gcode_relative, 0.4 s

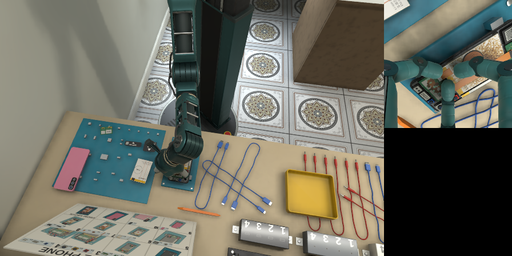R 401 306 28, -17 -13 -98, -92 38 11, 17, tips 0 -17 136, 15 9 137, -14 8 135. Base. Camera 547 580 860, -31 -37 -88, -74 67 -1

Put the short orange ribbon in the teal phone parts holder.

G91 G1 X0.0 Y0.0 Z0.0 A0.0 B0.0 C0.0 S5.2
M100 (thumb) 0.0 7.3 0.1
M100 (index) -6.6 -4.2 0.0
M100 (middle) 6.1 -3.0 0.0
